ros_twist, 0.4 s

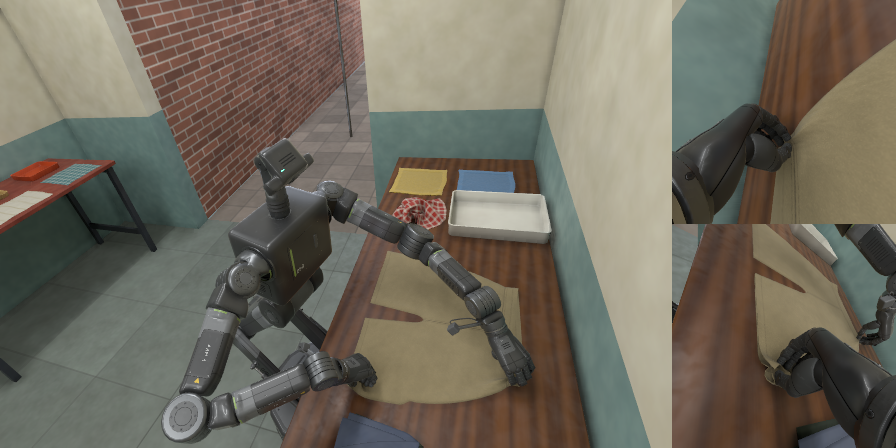R 335 -173 15, 0 2 -100, 28 96 2, 8, tips 16 38 122, 21 60 124, 4 62 124, -12 61 122, -28 63 109. L 699 37 16, 22 14 -96, -70 71 -5, 2, tips 16 -44 120, 21 -60 124, 4 -61 124, -12 -60 122, -28 -61 109. Base. Camera 708 -623 986, -50 64 -58, 83 53 -13

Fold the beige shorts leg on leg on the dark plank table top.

right_twist: {linear: {x: 0.003, y: 0.010, z: 0.001}, angular: {x: 0.00, y: 0.00, z: 0.00}}
right_gripper: {position: 0.000}
right_thumb: {thumb_x: 0.004, thumb_y: 0.053, thumb_z: -0.025}
right_index: {index_x: 0.000, index_y: -0.030, index_z: -0.011}
right_middle: {middle_x: 0.000, middle_y: -0.017, middle_z: -0.006}
right_ring: {ring_x: 0.000, ring_y: -0.003, ring_z: 0.000}
right_little: {little_x: -0.001, little_y: -0.004, little_z: 0.000}
left_twist: {linear: {x: -0.005, y: 0.006, z: -0.003}, angular: {x: 0.00, y: 0.00, z: 0.00}}
left_gripper: {position: 0.000}
left_thumb: {thumb_x: 0.003, thumb_y: -0.026, thumb_z: -0.010}
left_index: {index_x: 0.000, index_y: 0.016, index_z: -0.006}
left_middle: {middle_x: 0.000, middle_y: 0.011, middle_z: -0.003}
left_ring: {ring_x: 0.000, ring_y: 0.004, ring_z: 0.000}
left_little: {little_x: 0.000, little_y: 0.000, little_z: 0.000}
cmd_vel: {linear: {x: 0.000, y: 0.000}, angular: {z: 0.000}}
